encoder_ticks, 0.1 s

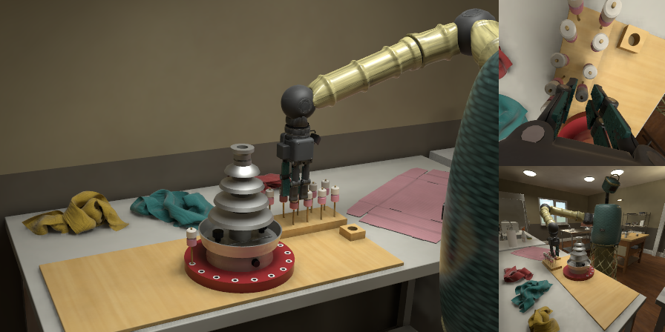R joints 114 57 52 113 96 69 -10, 668 -319 126, -1 0 -100, -87 49 1, 27. Torso joints 775. Base. Camera -53 1019 715, 51 -79 -33, -84 -55 3
3346,2700,2636,3339,3135,2837,1933,27,775,0,0,2048

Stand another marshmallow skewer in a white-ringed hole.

3344,2701,2635,3340,3132,2834,1934,27,775,0,0,2048
